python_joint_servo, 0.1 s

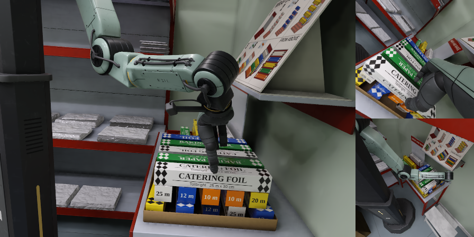R joints 93 25 69 37 -109 -127, 163 -498 950, 13 -17 -98, 80 60 0, 35, tips 20 18 149, 19 93 150, 8 52 89, -13 49 79. Torso joints 827. Base. Camera -382 -790 1210, 77 59 -25, 62 -78 7
arm.servo_j([1.631, 0.437, 1.210, 0.643, -1.897, -2.219])
arm.gripper.move(0.035)
arm.move_thumb(0.020, 0.018, 0.149)
arm.move_index(0.019, 0.093, 0.150)
arm.move_middle(0.008, 0.052, 0.089)
arm.move_ring(-0.013, 0.049, 0.079)
torso.move(0.827)
base.move(0.000, 0.000, 0.000)

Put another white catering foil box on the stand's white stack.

arm.servo_j([1.626, 0.448, 1.149, 0.624, -1.858, -2.250])
arm.gripper.move(0.028)
arm.move_thumb(0.020, 0.022, 0.149)
arm.move_index(0.020, 0.089, 0.150)
arm.move_ring(-0.013, 0.049, 0.080)
